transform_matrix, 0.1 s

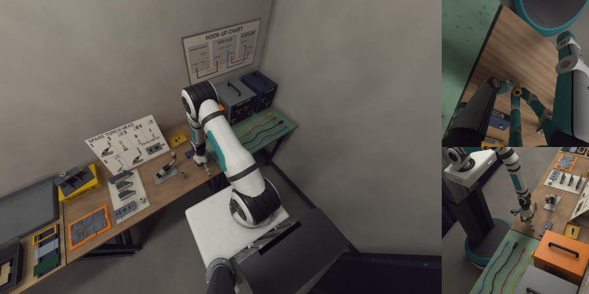R 503 25 51, 1 0 -100, 29 96 0, 8, tips 0 -13 146, 100 -32 139, 8 11 147, -6 8 146, -101 -33 139. Base. Camera 6 153 1006, 49 -27 -83, -48 -88 0
matrix: -0.956 0.292 0.005 0.503 0.292 0.956 -0.002 0.025 -0.006 0.000 -1.000 0.051; gripper: 0.008; thumb: 0.000 -0.013 0.146; index: 0.100 -0.032 0.139; middle: 0.008 0.011 0.147; ring: -0.006 0.008 0.146; little: -0.101 -0.033 0.139
base: 0.000 0.000 0.000

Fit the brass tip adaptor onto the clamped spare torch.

matrix: -0.999 0.002 0.040 0.507 0.002 1.000 0.001 0.033 -0.040 0.001 -0.999 0.105; gripper: 0.000; thumb: 0.000 0.001 0.138; index: 0.094 -0.031 0.143; middle: 0.000 -0.001 0.138; ring: 0.000 0.000 0.139; little: -0.095 -0.031 0.142
